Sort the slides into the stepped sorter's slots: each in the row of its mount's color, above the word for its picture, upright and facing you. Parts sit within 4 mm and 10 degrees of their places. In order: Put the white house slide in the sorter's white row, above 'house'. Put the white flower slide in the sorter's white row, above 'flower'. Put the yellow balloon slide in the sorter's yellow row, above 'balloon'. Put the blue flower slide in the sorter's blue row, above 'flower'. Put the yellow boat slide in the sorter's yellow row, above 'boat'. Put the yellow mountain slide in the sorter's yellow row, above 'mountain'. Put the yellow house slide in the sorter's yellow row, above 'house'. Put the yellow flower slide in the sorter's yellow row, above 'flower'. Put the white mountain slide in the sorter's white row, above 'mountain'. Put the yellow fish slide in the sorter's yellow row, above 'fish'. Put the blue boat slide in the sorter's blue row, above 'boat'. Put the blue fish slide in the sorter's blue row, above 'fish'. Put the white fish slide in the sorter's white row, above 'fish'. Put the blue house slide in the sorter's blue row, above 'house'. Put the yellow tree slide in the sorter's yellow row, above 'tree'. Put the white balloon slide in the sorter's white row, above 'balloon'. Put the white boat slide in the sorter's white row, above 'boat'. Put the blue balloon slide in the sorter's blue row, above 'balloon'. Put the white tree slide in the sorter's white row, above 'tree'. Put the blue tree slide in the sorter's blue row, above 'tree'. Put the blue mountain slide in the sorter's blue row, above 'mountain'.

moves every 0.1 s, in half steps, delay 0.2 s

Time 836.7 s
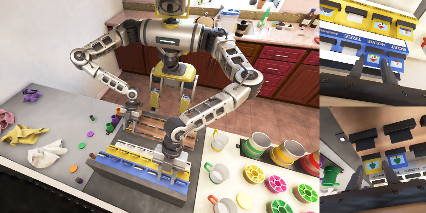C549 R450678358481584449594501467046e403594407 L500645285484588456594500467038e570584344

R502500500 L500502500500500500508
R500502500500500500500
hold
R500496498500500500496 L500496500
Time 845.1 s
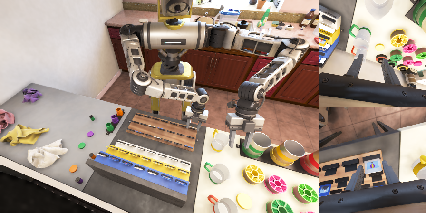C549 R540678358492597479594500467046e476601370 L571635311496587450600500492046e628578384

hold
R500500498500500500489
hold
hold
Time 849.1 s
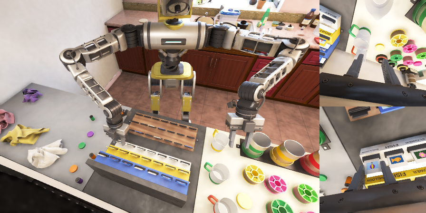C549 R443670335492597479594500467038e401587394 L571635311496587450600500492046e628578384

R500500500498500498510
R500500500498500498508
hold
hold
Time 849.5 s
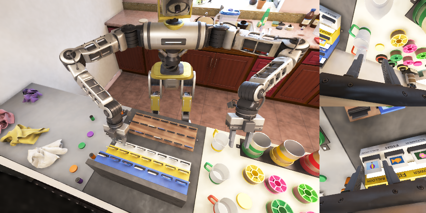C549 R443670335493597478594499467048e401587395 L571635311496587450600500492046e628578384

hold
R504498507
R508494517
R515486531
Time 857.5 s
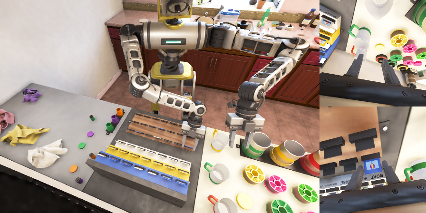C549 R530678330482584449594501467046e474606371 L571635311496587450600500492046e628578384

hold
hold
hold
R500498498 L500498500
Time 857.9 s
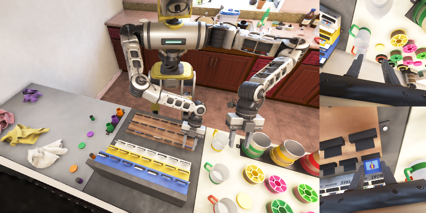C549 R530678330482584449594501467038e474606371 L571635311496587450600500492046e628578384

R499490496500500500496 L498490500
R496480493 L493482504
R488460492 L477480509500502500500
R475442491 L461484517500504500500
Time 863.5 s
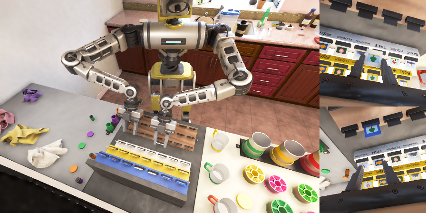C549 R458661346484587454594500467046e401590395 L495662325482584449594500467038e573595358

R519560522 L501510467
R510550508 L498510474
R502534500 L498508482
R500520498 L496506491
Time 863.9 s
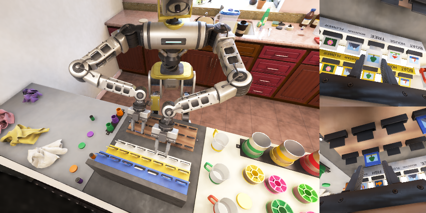C549 R464674354484588455594500467046e406599391 L496663316482584449594500467038e573596359

R500510498
hold
hold
hold
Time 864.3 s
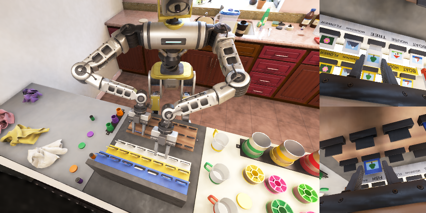C549 R464678353484588455594500467046e408601391 L495664315482584448594500467038e572596359

L502512502500500498500
L505522503e498502500
L503524503
L501518504
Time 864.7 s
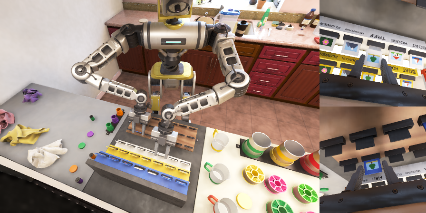C549 R464678353484588455594500467046e408601391 L495666315482584448594499467038e572597359

L501512504
hold
hold
R500500500500500500489 L502502500500500500510
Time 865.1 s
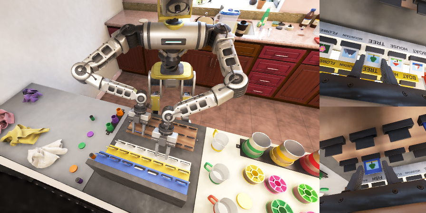C549 R464678353484588455594500467046e408601391 L496669316482584448594499467038e571598359

L502502500500500500508
L500500500
hold
hold
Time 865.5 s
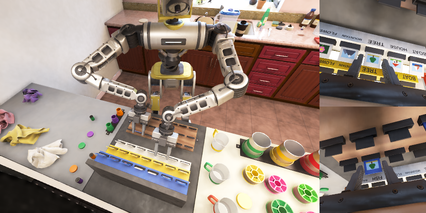C549 R464678353484588455594500467046e408601391 L496669316482584448594500467046e572598359

hold
R500496498 L500498500
R499488494500500500496 L502492502
R500472490 L505484503
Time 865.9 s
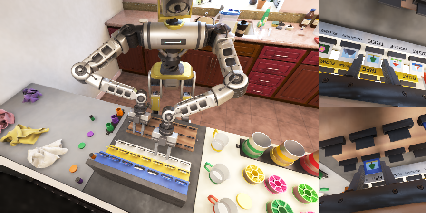C549 R464678353484588455594500467038e408601391 L496669316482584448594500467046e571598359

R501454485 L510474506
R508440474e501464487 L518464506
R520432451e515458474 L530458506
R530432432 L543452501502500500500
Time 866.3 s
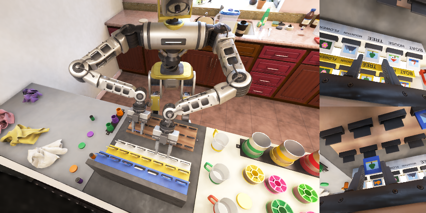C549 R464671351484588455594500467038e407598390 L497665317482584448594500467046e573596359

R534440421 L554450496
R536450414 L562452494504500499500
R538456412 L566454491e560462511
R539456409500500498500 L565456489504500499500
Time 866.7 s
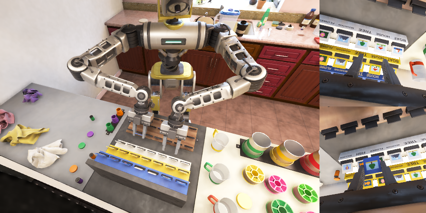C549 R470657336484588456594501467038e412590384 L507654316482584449594500467046e583590359

R539456409 L568458491504500499500
R537458410 L566458491504500499500
R537458410 L561460490
R536460412 L555464490502500500500
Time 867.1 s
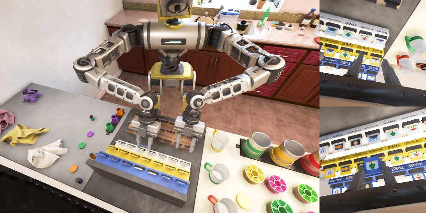C549 R478648316484588456594500467038e423586375 L522645314483586451594500467046e597583362

R531468417 L548470493504500499500
R521480428 L539474493
R511492438 L532480495
R502502454 L523486495e512484510
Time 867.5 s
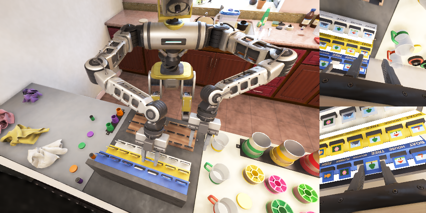C549 R485640298485588456594500467038e438584369 L533637313483587453594501467046e607579367

R498508472 L514492497e505488505
R497508486 L506496499
R499504494
L502500500
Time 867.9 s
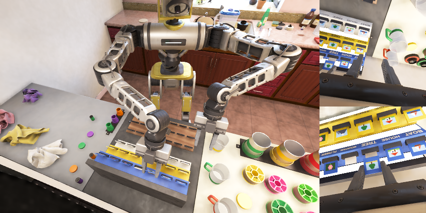C549 R486641289485588456594500467038e446585367 L537635312483587453594500467046e610577369

hold
L500500500
R500506502
R501516504
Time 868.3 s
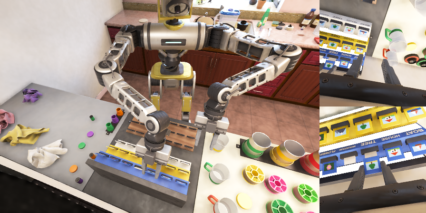C549 R486641289485588455594500467038e447585367 L538635312483587453594500467046e611577369

R501524504
R503522503
R503514503
hold
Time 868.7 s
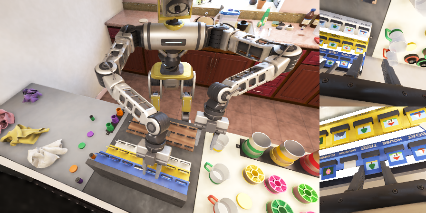C549 R486645289484588455594500467038e447586367 L538635312483587453594500467046e611577369

R498502500
hold
hold
R500500500500500502510
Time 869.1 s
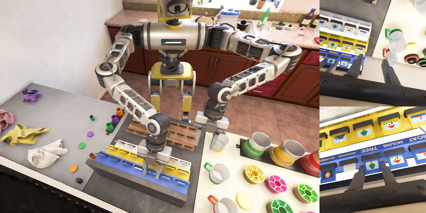C549 R486646290485588455594500467038e447587367 L538635312483587453594500467046e611577369

R500500500500500502508
hold
hold
hold
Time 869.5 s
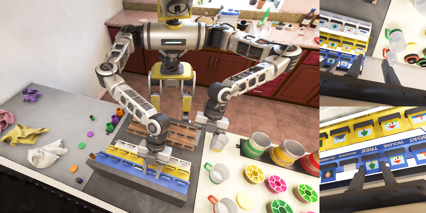C549 R486646290484588456594501467038e447587367 L538635312483587453594500467046e611577369

hold
R501500504
R505496511
R506496527
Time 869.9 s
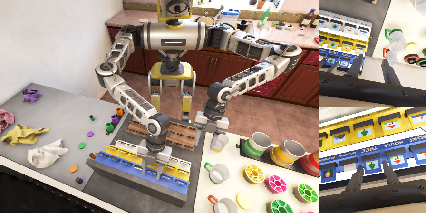C549 R486646290484588456594501467046e447587367 L538635312483587453594500467046e611577369

R510496545
R512502563498500500500
R512512581
R510522592498500500500
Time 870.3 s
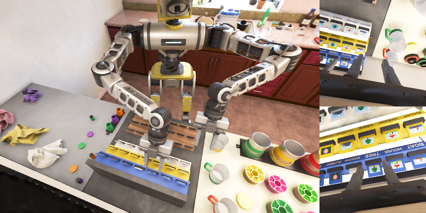C549 R488645297484588455594500467046e443586368 L538635312483587453594500467046e611577369

R509530596498500500500
R507536597498500500500
R507536597496500501500
R507540595497500503500
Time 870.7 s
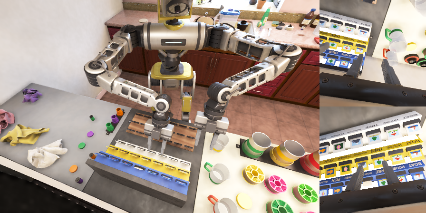C549 R491650317484587453594500467046e435587370 L538635312483587453594500467046e611577369

R507542595497500503500
R508546590497500503500
R507552588496500501500
R508556580
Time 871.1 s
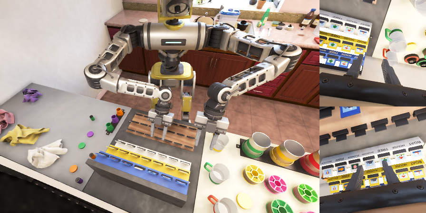C549 R492659338482585450594500467046e433591371 L538635312483587453594500467046e611577369

R509558566498500500500
R509556549
R508550535
R505538521
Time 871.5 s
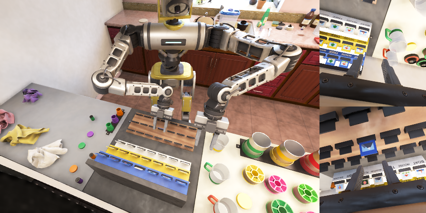C549 R494671353482584448594500467046e436600372 L538635312483587453594500467046e611577369

R503524512
R501514506
hold
hold
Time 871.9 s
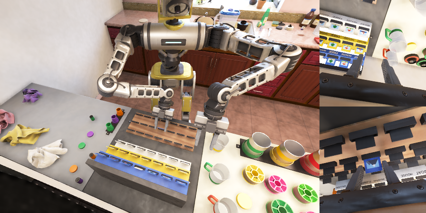C549 R495678358482584448594500467046e439606373 L538635312483587453594500467046e611577369

hold
R502500500500500500489
R502498498
R499492496
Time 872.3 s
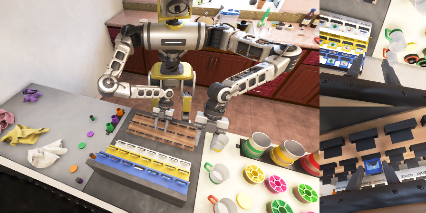C549 R495678358482584448594500467043e439607373 L538635312483587453594500467046e611577369

R498482492
R498462490500500500496
R495444487
R489434470
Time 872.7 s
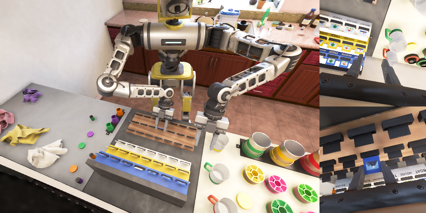C549 R495675357482584448594500467038e438606372 L538635312483587453594500467046e611577369

R481432445
R475436426
R471446414
R469452408
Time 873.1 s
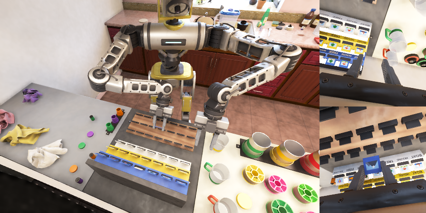C549 R492661348482584448594500467038e434596372 L538635312483587453594500467046e611577369

R469456407
R467458407
R467458407
R467458407
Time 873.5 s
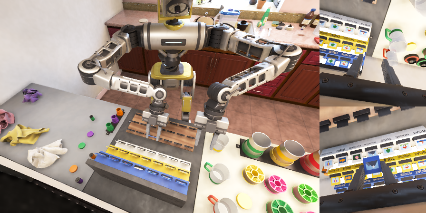C549 R485651328482584449594500467038e428587373 L538635312483587453594500467046e611577369

R469458407
R470464412
R474472420
R477488435
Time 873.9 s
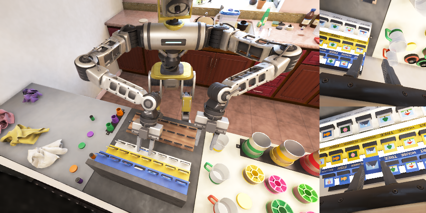C549 R478642308482584449594500467038e427582373 L538635312483587453594500467046e611577369

R482500449
R488506466
R494506481
R496504493
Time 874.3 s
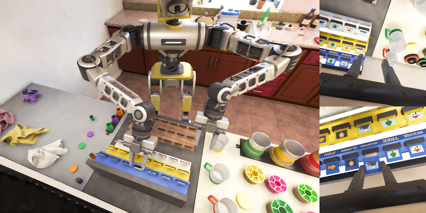C549 R473640295482584449594500467038e430582372 L538635312483587453594500467046e611577369

R499502496
hold
hold
R501512504500502500500
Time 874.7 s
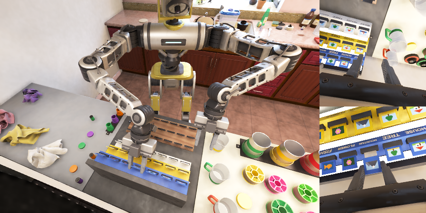C549 R473641293482584448594500467038e431583371 L538634312483587453594500467046e611577369

R503522503
R503526505
R501520506
R501512504
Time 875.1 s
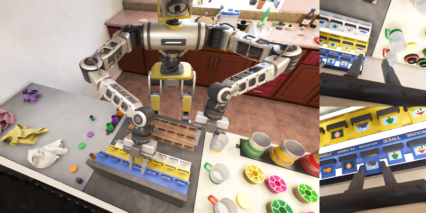C549 R473644294482584448594500466038e432584371 L538635312483587453594500467046e611577369

hold
hold
R500502500500500500510
R500502500500500500508
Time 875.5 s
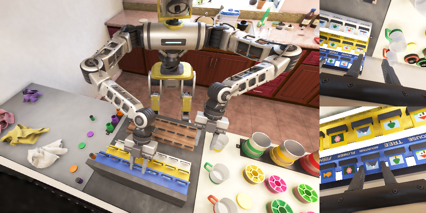C549 R473646294481584448594500466038e432585371 L538634312483587453594500467046e611577369

hold
hold
R500494502
R504490507
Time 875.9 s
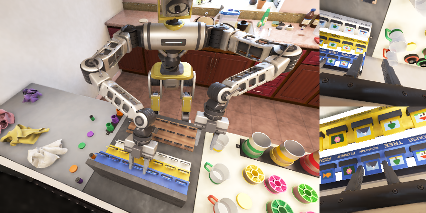C549 R473646294481584448594500467046e432585371 L538635312483587453594500467046e611577369

R506478519
R511464530
R513450540
R518436551
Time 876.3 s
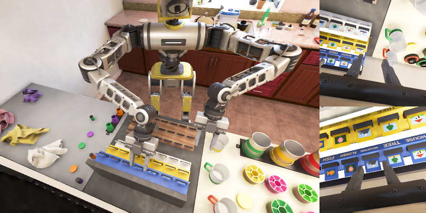C549 R474642297482584448594500467046e431584371 L538635312483587453594500467046e611577369

R519430555
R518430551
R514440544
R512450534502500500500
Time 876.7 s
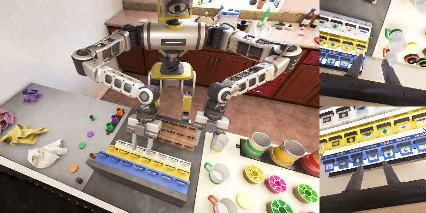C549 R478629308482583448594500467046e427577373 L538634312483587453594500467046e611577369

R510464525
R506478517
R502488510
hold
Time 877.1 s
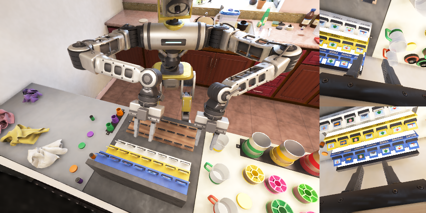C549 R481619315482584449594500467046e426571375 L538635312483587453594500467046e611577369

hold
hold
hold
hold
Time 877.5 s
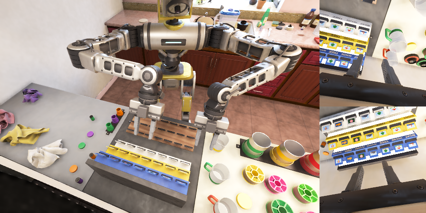C549 R481618316482584449594500467046e426570375 L538635312483587453594500467046e611577369

hold
hold
hold
hold
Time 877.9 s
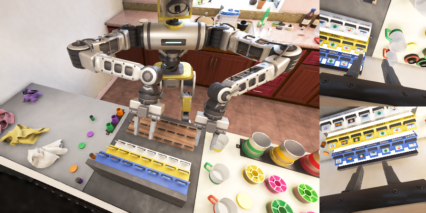C549 R481618316482584449594500467046e426570375 L538635312483587453594500467046e611577369

hold
hold
hold
hold
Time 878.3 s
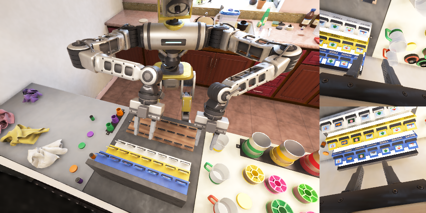C549 R481618316482584449594500467046e426570375 L538635312483587453594500467046e611577369

hold
hold
hold
hold
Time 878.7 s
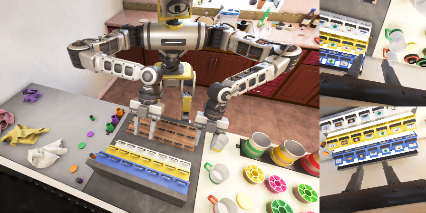C549 R481618316482584449594500467046e426570375 L538635312483587453594500467046e611577369

done
